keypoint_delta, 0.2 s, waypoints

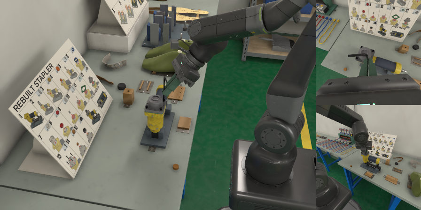R 32 673 918, -61 78 -13, -21 0 98, 3. Base. Camera 1673, 0 62 78, 100 -1 0

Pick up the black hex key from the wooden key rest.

R500504500499500504501500496 B500500500
